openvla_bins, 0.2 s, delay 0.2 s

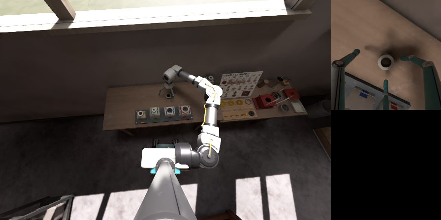R 32 -167 1130, 0 36 93, 100 -9 3, 122, tips 0 -94 199, 47 27 200, -46 27 200. Base. Camera 1063, 0 -36 -93

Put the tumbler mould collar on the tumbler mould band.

128 128 128 128 128 128 178 128 128 128 128 128 128 128 128 128 128 128 128
